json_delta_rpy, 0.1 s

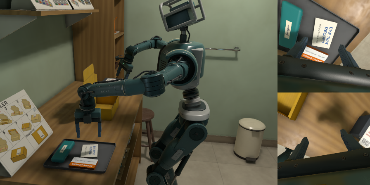R 430 -246 168, 36 -1 -93, 66 -70 26, 86. L 442 450 95, 0 -1 -100, -97 -23 0, 83. Base. Camera 111 1383 649, 11 -94 -34, -99 -12 2

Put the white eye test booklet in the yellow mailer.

{"left": {"position": {"x": -0.1, "y": 0.1, "z": -5.5}}}
